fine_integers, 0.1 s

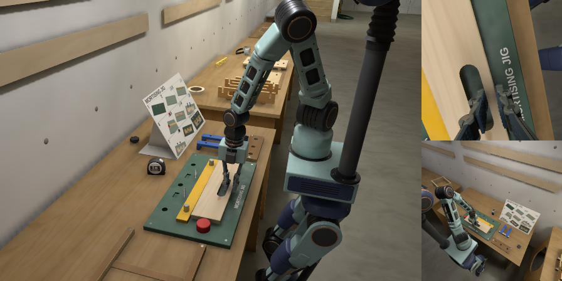R 289 105 892, 2 -1 -100, -100 0 -2, 16. Base. Camera 92 1099 1615, 24 -85 -47, -96 -28 2
28865,10461,89160,-22161,22123,-275,1606,0,0,0

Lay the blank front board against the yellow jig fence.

28865,10462,88660,-22122,22087,-309,29,-19,-3,0
